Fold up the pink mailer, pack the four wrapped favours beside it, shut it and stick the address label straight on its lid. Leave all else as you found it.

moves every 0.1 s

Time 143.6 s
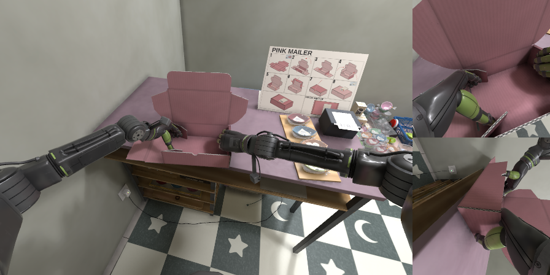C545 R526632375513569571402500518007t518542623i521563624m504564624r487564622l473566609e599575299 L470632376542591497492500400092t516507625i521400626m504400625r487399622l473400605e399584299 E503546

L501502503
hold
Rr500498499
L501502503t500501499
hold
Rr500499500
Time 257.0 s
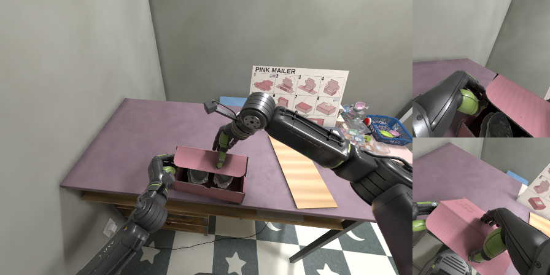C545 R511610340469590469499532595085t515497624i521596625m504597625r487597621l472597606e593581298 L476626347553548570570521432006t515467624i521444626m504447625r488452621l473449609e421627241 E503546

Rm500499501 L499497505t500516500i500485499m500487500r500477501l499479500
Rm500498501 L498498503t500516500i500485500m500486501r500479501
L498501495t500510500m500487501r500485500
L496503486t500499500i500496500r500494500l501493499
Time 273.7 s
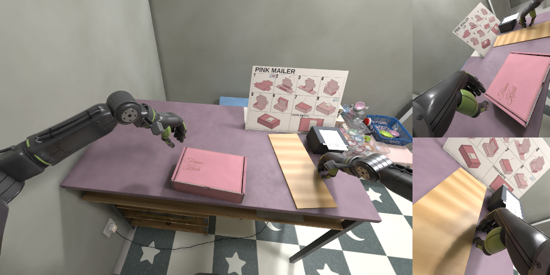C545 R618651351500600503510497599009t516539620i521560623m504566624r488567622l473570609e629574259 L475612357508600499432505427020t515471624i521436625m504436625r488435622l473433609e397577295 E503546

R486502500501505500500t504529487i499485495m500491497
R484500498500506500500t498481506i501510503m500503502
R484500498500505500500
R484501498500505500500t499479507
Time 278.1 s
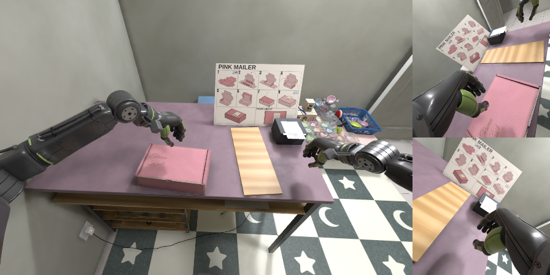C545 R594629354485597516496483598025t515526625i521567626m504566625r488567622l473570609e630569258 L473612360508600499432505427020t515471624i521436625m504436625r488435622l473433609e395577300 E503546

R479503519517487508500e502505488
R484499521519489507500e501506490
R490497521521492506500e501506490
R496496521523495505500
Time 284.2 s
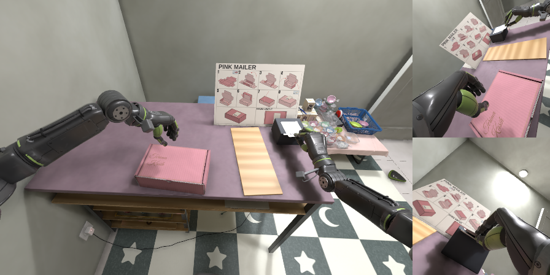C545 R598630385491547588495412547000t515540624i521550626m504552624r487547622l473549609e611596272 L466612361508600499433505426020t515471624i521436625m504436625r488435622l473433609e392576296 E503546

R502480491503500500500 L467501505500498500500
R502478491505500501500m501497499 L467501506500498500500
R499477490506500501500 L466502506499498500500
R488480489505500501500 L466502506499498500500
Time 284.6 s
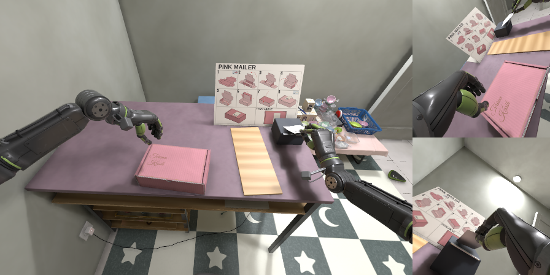C545 R598619380491540591496408540000t515540623i521550626m504552625r487545621l473549609e617592266 L451611362508600499435505424020t515471624i521436625m504436625r488435622l473433609e386574291 E503546

R475484489504500501500 L466501507500497500500
R462488489503501500500e508499482 L467501507
R452491488502502500500t502511496m500496498e503504486 L469502506500498499500
R446493488501502500500e499508489 L480502504
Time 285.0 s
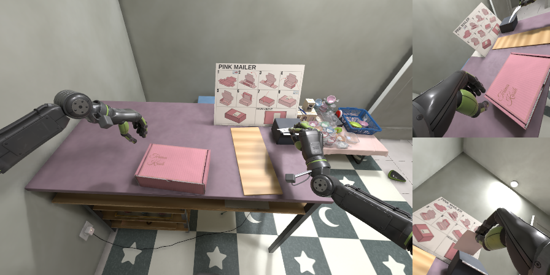C545 R580613374492537593498407537000t515540623i521550626m504552625r487545621l473549609e618594262 L438611364509600500438505422020t515471624i521436625m504436625r488435622l473433609e382573286 E503546

R445493489 L492502503
R446493489500502500500
R446493488
R446493488501502499500
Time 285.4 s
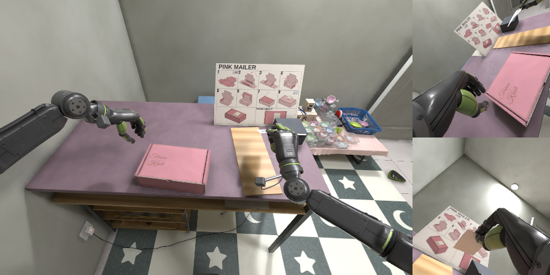C545 R556609368495537593499407537000t515540623i521550626m504552624r487545621l473549609e611602263 L438611364509600500438505422020t515471624i521436625m504436625r488435622l473433609e382572286 E503546

R446493488e481517504
R445495488501501500500e477518506
R445497489501501500500
R444500488500501500500
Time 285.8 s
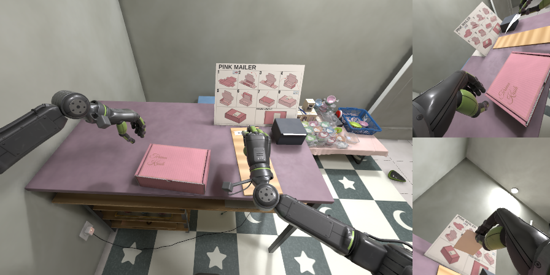C545 R533607363497536593499407536000t515540623i521550626m504552624r487545621l473549609e599610268 L438611364509600500438505422020t515471624i521436625m504436625r488435622l473433609e382572286 E503546

R444503488500502500500
R444505487
R444506487501501499500e457518502
R444505488501501500500e455515502
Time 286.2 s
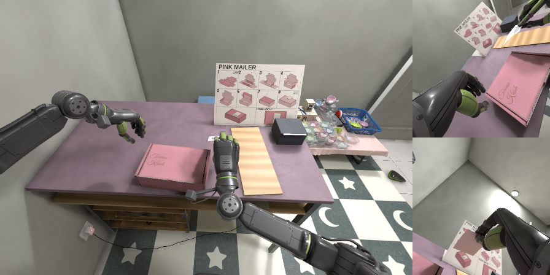C545 R512608357499535594500406535000t515540623i521550626m504552624r487545621l473549609e580619271 L438611364509600500438505422020t515471624i521436625m504436625r488435622l473433609e382572286 E503546

R445505488501502500500e452513500
R445506487500502500500e451511497
R444505487500501500500e450508495
R444505487500501500500e450503496
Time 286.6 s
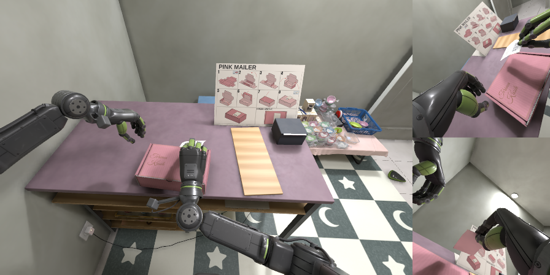C545 R488610352502535594501406535000t515540623i521550626m504552624r487545621l473549609e558623273 L438611364509600500438505422020t515471624i521436625m504436625r488435622l473433609e382572286 E503546

R449505488501501500500e455497503
R468504493e474496504
R490502499500500500500t503511497m500495498
R500502502
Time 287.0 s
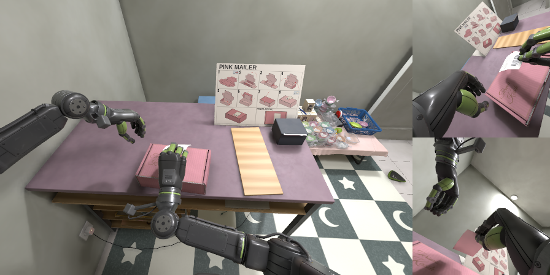C545 R474610348503534594501406534000t515540624i521550626m504552624r487545621l473549609e546621275 L438611364509600500438506422020t515471624i521436625m504436625r488435622l473433609e382572286 E503546

hold
R500503501
R501508501e504500500
R502514501e507498505
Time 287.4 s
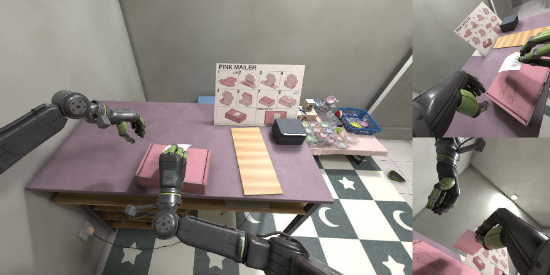C545 R474612348503534594501406534000t515540624i521550626m504551625r487545621l473549609e546621276 L438611364509600500438506422020t515471624i521436625m504436625r488435622l473433609e382572286 E503546

R502517501499499500500e507497507
R502518500e506498505
R501517500e503500500
R500517500
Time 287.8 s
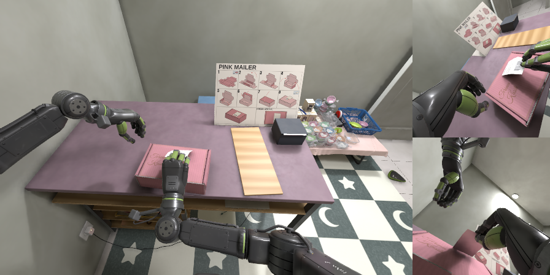C545 R475619348502535594501406535000t515540624i521550626m504551625r487545621l473549609e548619279 L438611364509600500438506422020t515471624i521436625m504436625r488435622l473433609e382572286 E503546

R499514499499500499500
R499512497498500499500
R499511496498500500500
R499511496497500500500
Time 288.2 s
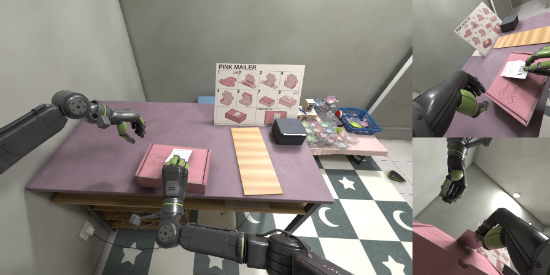C545 R474624346502537593501407537000t515540624i521550626m504551625r487545621l473549609e547620277 L438611364509600500438506422020t515471624i521436625m504436625r488435622l473433609e382572286 E503546

R499512495495500500500
R499514495492500500500
R500514496490500500500
R500511498491500500500
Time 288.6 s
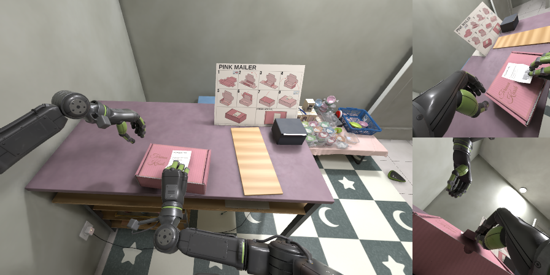C545 R474629343502548588501412548000t516540624i521550626m504551625r487545621l473549609e547622274 L438611364509600500438506422020t515471624i521436625m504436625r488435622l473433609e382572286 E503546

R500507500495500500500
R500504501
hold
hold
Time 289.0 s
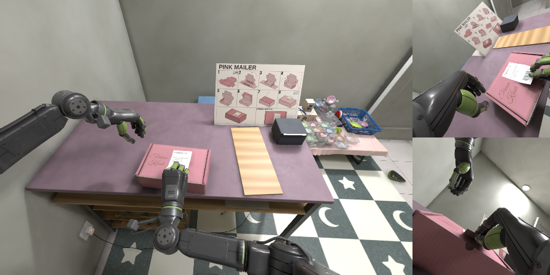C545 R474630343502550587501413550000t516540624i521550626m504551624r487546621l473549609e547622273 L438611364509600500438506422020t515471624i521436625m504436625r488435622l473433609e382572286 E503546

hold
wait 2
R501502501
hold
hold
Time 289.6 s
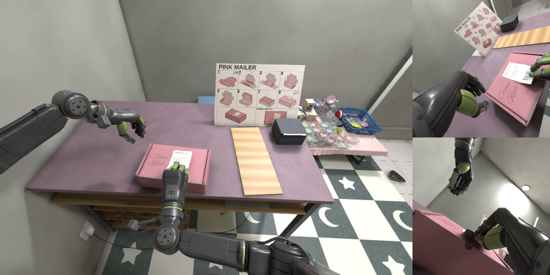C545 R474630343502550587501413550000t516540624i521550626m504551624r487546621l473549609e547622273 L438611364509600500438506422020t515471624i521436625m504436625r488435622l473433609e382572286 E503546

hold
L518508501
L536515500
L544518499
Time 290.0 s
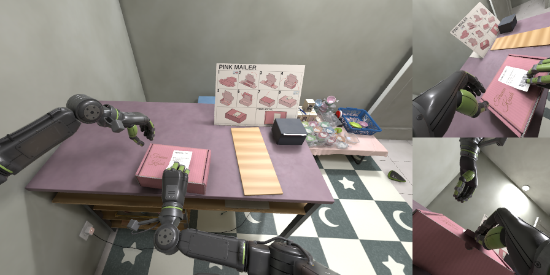C545 R474630343502550587501413550000t516540624i521550626m504551624r487546621l473549609e547622273 L448615364509600500438505422020t515471624i521436625m504436625r488435622l473433609e385575288 E503546

L543517499
Ri499493497m501496497r501498499 L543517499e508504508
L543517499e510506509
L541517500
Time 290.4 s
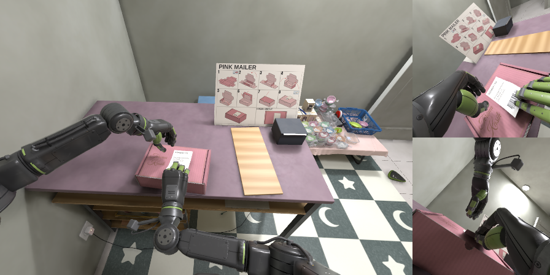C545 R474630343502550587501413550000t516539624i520550625m505551624r488545621l473549609e547622273 L464621362509600500438505422020t515471624i521436625m504436625r488435622l473433609e392579295 E503546

L537518499500501501500
L526519500
Rt502513495i500495498r500499500 L515521501500500500500
L506522502
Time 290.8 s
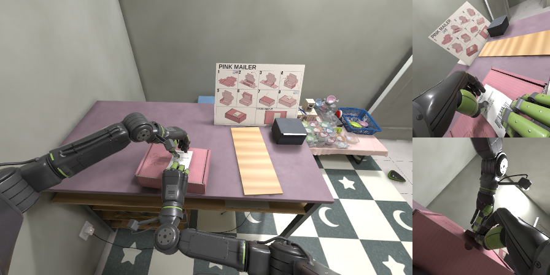C545 R474630343502550587501413550000t516539624i521549625m505550623r488545621l473549609e547622273 L476630361508600500437505422020t515471624i521436625m504436625r488435622l473433609e399584299 E503546

L502521502
L501514502
R499502501m500498499r500500499
Lt500499500
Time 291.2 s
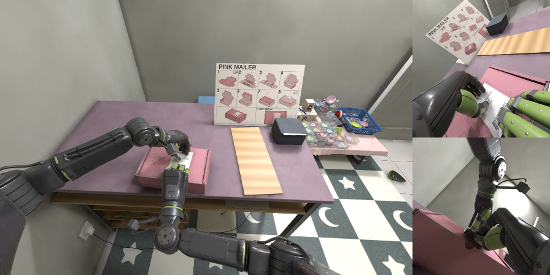C545 R474630343503550586501413550000t516538624i521549625m505549623r488546621l473549609e547622274 L477633361508600500438505422021t515472624i521436625m504436625r488435622l473433609e400586298 E503546

Ri500496499r501498499
Rt501511497i500497499m500499500r501498499
R499499501t500504499i500499500m500499500r500499500
R499498501t500499500i500501500m500501500r500501500l500501500e502500499 Lt500498500
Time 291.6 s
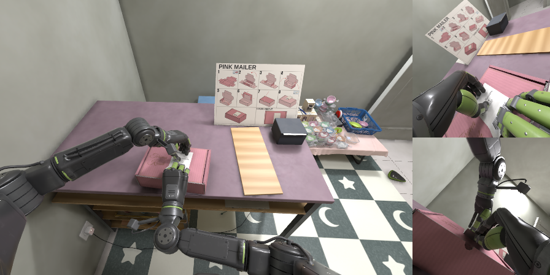C545 R474630343503550586501414550000t516537625i521550625m505549623r488547621l473549609e547622274 L477633361508600500437505422021t515472624i521436625m504436625r488435622l473433609e400586298 E503546

R499495500t500497500i500503501m500503500r500503500l500504500e503498502
R499493499t500496499i500508502m500506500r500505500l500505500e504498503
R499494493t500492499i500518502m500512502r500513500l499514501e503499503
R497498486t500494498i500509499m500511501l499512500e502502497 Lt499497500
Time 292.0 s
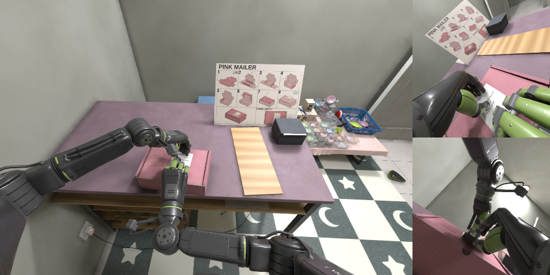C545 R474628342502550586501413550014t515527625i521557627m505556624r488553621l472556610e548621276 L477633361508600500437505422021t516472625i521436625m504436625r488435622l473433609e400586298 E503546

R497499483i500511499m499508501r500509500l500507500e500505492 Lt498496500
R498499483499500501500t499501498i500504499m499504501r500507500l501505499e501506490
R505498487497500501500t499503499i500502500
R515498493496500500500t499504499l500503500 Lt497497499
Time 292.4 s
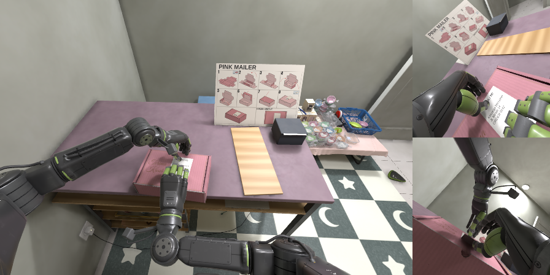C545 R475627336502552585501415552026t516523624i521565626m504564625r488564621l473566609e549622275 L477633361508600500438505422019t517470625i521436625m504436625r488435622l473433609e400586299 E503546

R526497500494501500500t499505499
R533497506492502500500 Lt496499500
R534499511492502500500t498504499 Lt496502500
R530503514494501500500t497503500e525498500 Lt496504501
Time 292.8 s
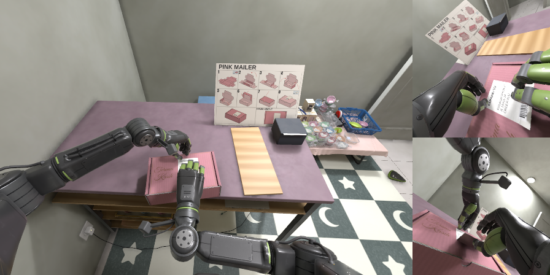C545 R488625338503561580503420560021t517528623i521564626m504564625r488565621l472567609e560622274 L477633362509600500438505422014t515465623i521436625m504435625r488435622l473433609e400586299 E503546

R519509517497501499500t496502500 Lt497506501
R508515517 Lt497507501
R503520512t495496502 Lt498508501
R502522507t494490503 Lt499508502
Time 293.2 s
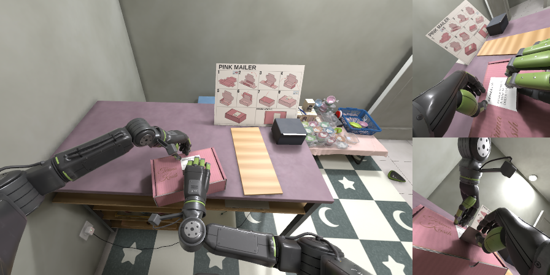C545 R491629342503561579503421561006t518543619i521564626m504564625r488565621l472567609e564621276 L477633362509600500438506422017t513468624i521436625m504435625r488435622l473433609e400587299 E503546

R502518504t493483505 Lt500506501
Rt492477506r500499500
Rt492473507 Lt501507501m500501500
Rt492470507 Lt502507502
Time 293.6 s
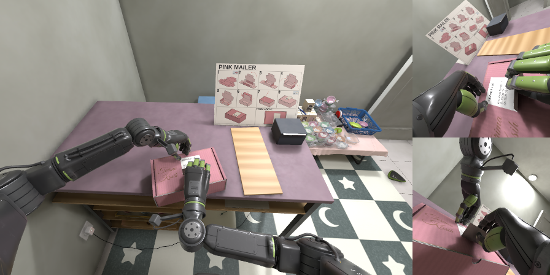C545 R491630343503561579503421561007t517543620i521564626m504565626r488565621l472567609e563621276 L477633362509600500438506422018t513469624i521436625m504436625r488435622l473433609e400587299 E503546

Rt492463505i500505500m500504500r500505500l500505500 Lt502507502
R502507504t493461504 Lt502507502
R501503505t493460503
R501502507t495463502 Lm500499500
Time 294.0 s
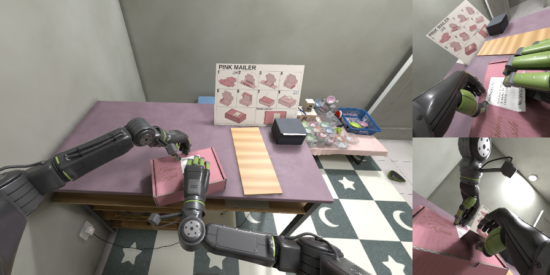C545 R490628343503561579503421561033t511521624i521569626m504569626r488570621l473572609e563621276 L477633362508600500438505422019t514471624i521436625m504436625r488435622l473433609e400586299 E503546

R501501508t497469501 Lt502506501
R500499508t500481499
R500500505t501486499
R500502499t502492500 Lt502505501
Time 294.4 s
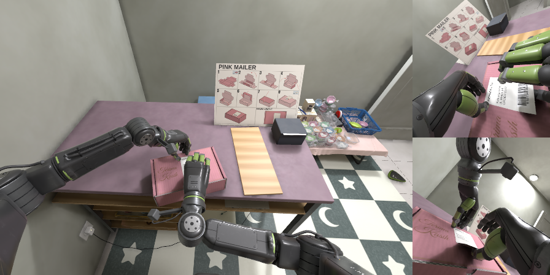C545 R491626344504562579503421562048t512507624i521569626m504569626r488570621l473572609e563621277 L477633362508600500438505422021t515472625i521436625m504435625r488435622l473433609e400586299 E503546

R501503495t502497500
R501504493t502501501e504502495 Lt502504501
R501505495t502503501
R500506496t501505500 Lt500502501
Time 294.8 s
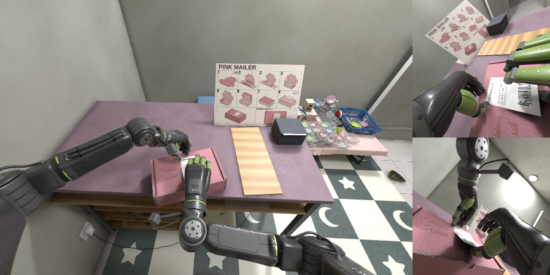C545 R491627341504562579503421561043t515511625i521569626m504569626r488570621l473572609e564621276 L477633362508600500437505422022t516473625i521436625m504435625r488435622l473433609e400586299 E503546

R500506496t501506500
R500505496t500506499
R500505496t500505499 Lt500501500
Rt500507500 Lt499501500
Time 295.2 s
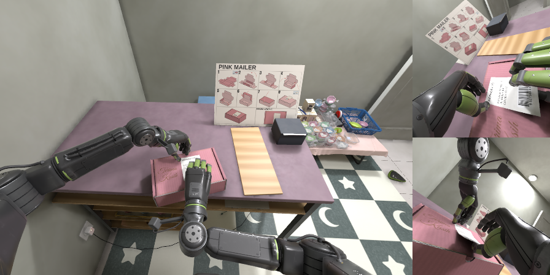C545 R492628339504562579503421562036t515518625i521569626m504569626r488570621l473572609e565621275 L477633362508600500437505422022t516472625i521436625m504435625r488435622l473433609e400586299 E503546

Rt500506500
Lt499501500
hold
Lt499500500
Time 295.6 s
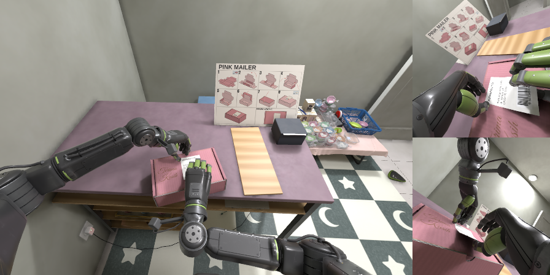C545 R492628339504562579503421562031t515524625i521569626m504569626r488570621l473572609e565621275 L477633362508600500438505422021t516472625i521436625m504435625r488435622l473433609e400586299 E503546

hold
hold
R499502502
Lt498499500
R499502502
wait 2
L503500499t498499499
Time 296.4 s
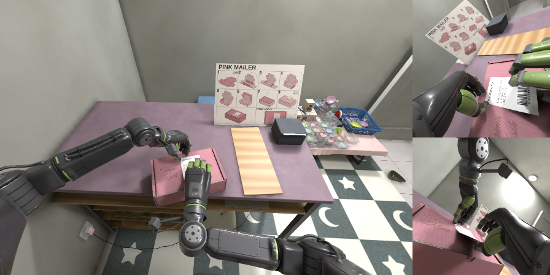C545 R492628340504562579503421562031t515524625i521569626m504569626r488570621l473572609e565621275 L477633362508600500438505422021t515472625i521436625m504435625r488435622l473433609e400586299 E503546

L509494494t498498499
L516494489t500499500
L518499486
L512508490
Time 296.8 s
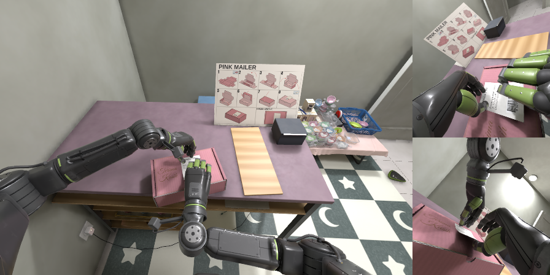C545 R492628339504562579503421562031t515524625i521569626m504569626r488570621l473572609e565621274 L482631357508600500437505422019t514470624i521436625m504435625r488435622l473433609e401587299 E503546

L505514498t501500500
L501516502
L500516502t501500500
L500517501
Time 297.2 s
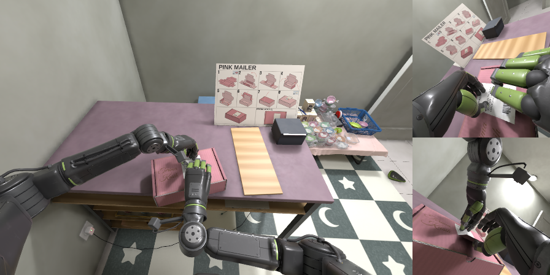C545 R492628340504561579503421561031t515524625i521569626m504569626r488570621l473572609e565621275 L484633356509600501438506422020t515471624i521436625m504435625r488435622l473433609e402589299 E503546

hold
hold
Lt501499500
L499517501t501493498i500503499m500502499
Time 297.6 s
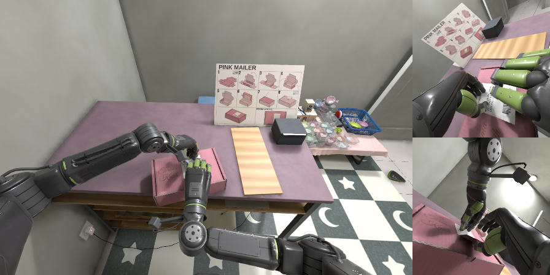C545 R492628340504562579503421562031t515524625i521569626m504569626r488570621l473572609e565621276 L484633356508600500437505422021t514472624i521436625m504435625r488435622l473433609e403589300 E503546

R500502498 Lt502487497i500506499m500504499
R502502495 Lt503480494i500509497m500505498
R503502493 Lt503477493i499509497m500505499
R502502493 Lt501489496i499505498m500502500
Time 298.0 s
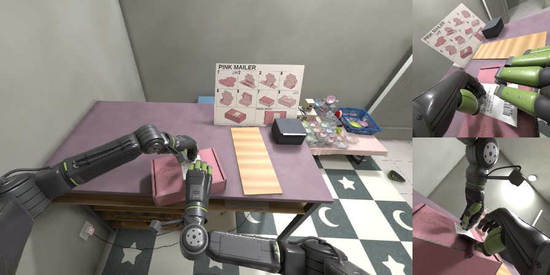C545 R492628337504562579503421562031t515524625i521569626m504569626r488570621l473572609e565622274 L484634356508600501437506422000t517455619i521444623m504441622r488438621l473433609e402589299 E503546

Lt498516505i500492503m500494504r499497501
Lm500492505r499496501
Li501491503m500491505r499496501
Lt499513504i501491502m500491505
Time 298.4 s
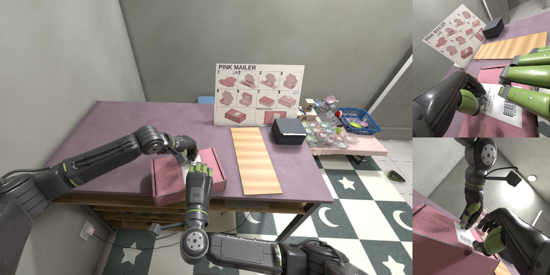C545 R493628336504562579503421561031t515524625i521569626m504569626r488570621l473572609e566622273 L484634356509600502437507422006t516461622i521440624m504440623r487435622l473433609e402589299 E503546

Lt499514504i501492502m500491505r501500500
R500502502 L500502503500500500500t499515504i501493502m500490505
Lt498517504i500496501m500489505r500501500
Lt499513502i500501500m500491503
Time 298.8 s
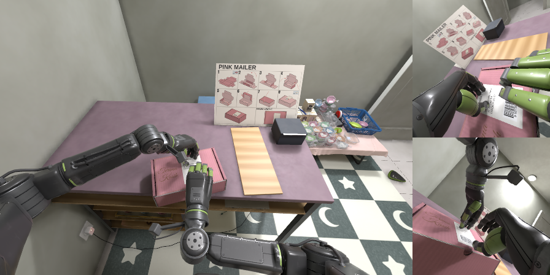C545 R493628336504562579503421562031t515524625i521569626m504569626r488570621l473572609e566622273 L485633356509600502438508422024t515472625i522432626m504433627r488435622l473433609e402589298 E503546

Li499503499m500495501
Lt499507500i500504499m500497500
L498507501t499505500m500499500
L497513500498500501500t499503500i500501500m500501499
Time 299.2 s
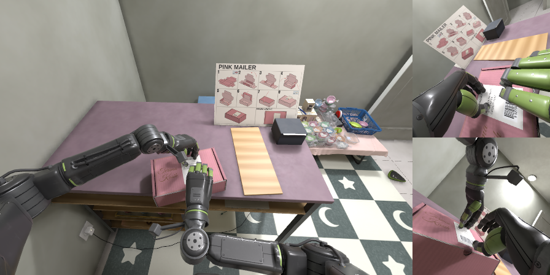C545 R493628336504562579503421562031t515524625i521569626m504569626r488570621l473572609e566622273 L485633356509600502438508422028t515475625i521435625m504430627r487435622l473433609e402589298 E503546

R498502501 L495520498497500501500t499502500m500503499
L495522497496500501500t499501501m500504499
L495522498m500505499
Lt500502501m500506499
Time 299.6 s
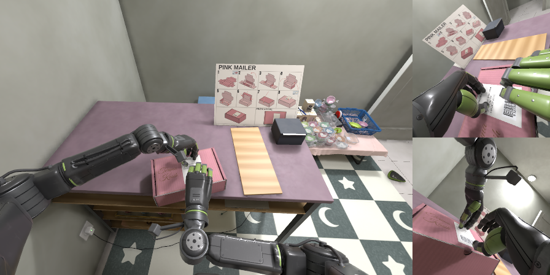C545 R492628336504562579503421561031t515524625i521569626m504569626r488570621l473572609e566622274 L484633356510600501438507422024t514472624i521436626m504431626r487435622l473433609e402589299 E503546

Lm500506499
Lt500503501
Lm500503500
R503500504500498500500t500503499i500497499m500499499r500495500l500495500 Lt500503501
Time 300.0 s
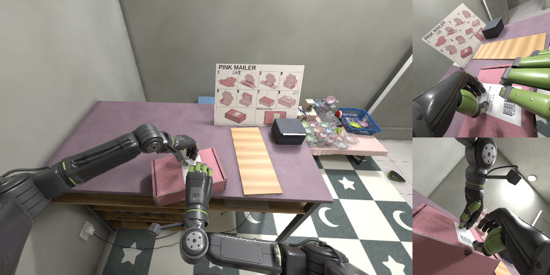C545 R492628336504562579503421561031t515524625i521569626m504569626r488570621l473572609e566622274 L484633356509600500438506422020t515471624i521436626m504436625r487435622l473433609e402589300 E503546

R513494507500495500500t501516496i500491498m500495498
R522492511500491500500t500504500i500498500m500499500
R525497514500486500500t501516495i500492498m501496499
R524502515500483500500t499497501i500501501m500501501
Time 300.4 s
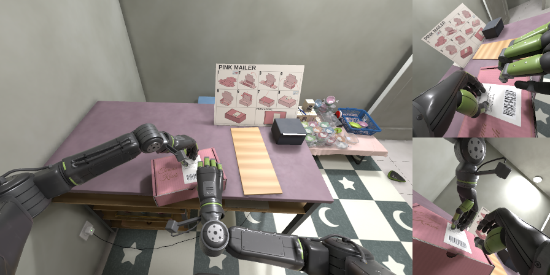C545 R500625339494561579495421561016t516534623i521563625m504566625r488565621l473567609e580618275 L484633356509600500438506422020t515472624i521436626m504437625r487435622l473433609e402589300 E503546

R524504515499482500500t501512496i500493498m500496499 Lt500502502m499500500
R522507513499483500500t499494502i500502501m500501501
R517511510499486500500t499492503i500503501m500499501 Lt501502502
R510515507500491500500t499490503m500500501 L497520500m500499500
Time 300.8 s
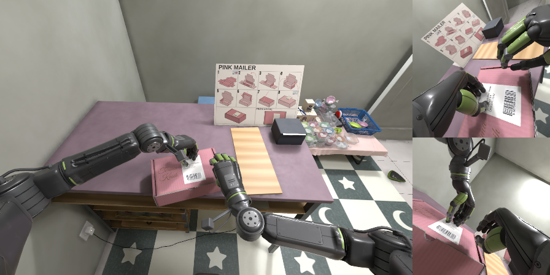C545 R508626343477562575482421559011t516537622i521561624m504565625r488565621l473567609e598607276 L484633356509600499438505422019t514471625i521436626m503437625r487435622l473433609e402589300 E503546

R504518505 L497516501t501503501m501499500
R500518503500499500500 L498513498
R499511502 L500513492
R499507501t500496501 L503512485
